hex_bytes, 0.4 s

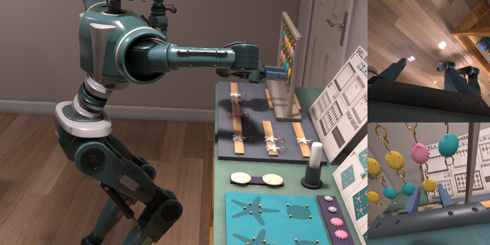R 369 562 1692, 100 7 -4, -4 1 -100, 44. L -103 592 2212, 0 100 0, 42 0 -91, 110. Base. Camera 722, 1 41 91, 100 -2 0

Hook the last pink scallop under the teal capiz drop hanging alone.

7258B564F80445A81593A800800800800800800000800800800
